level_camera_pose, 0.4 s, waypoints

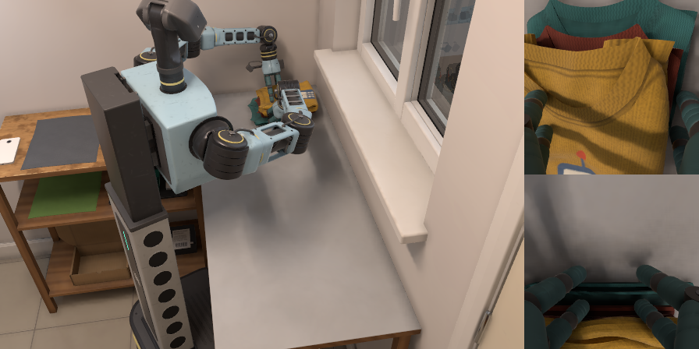R 40 1088 1581, -7 87 49, -99 0 -14, 44, tips 18 -30 131, 19 30 131, -19 30 131, -19 -30 131. L 15 1059 1717, 13 94 -31, -8 32 94, 112, tips 19 66 131, 19 -66 131, -19 -66 131, -19 66 131. Base. Camera 1119, -2 65 76, 100 3 0
R510772645493587549401500486044t500500500i500500500m500500500r500500500 L504765679513594469492532594112t500500500i500500500m500500500r500500500 B500500500

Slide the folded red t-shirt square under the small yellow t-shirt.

R509772646493587549401500486044 L503765679513594469492532594112t500498501r500498500
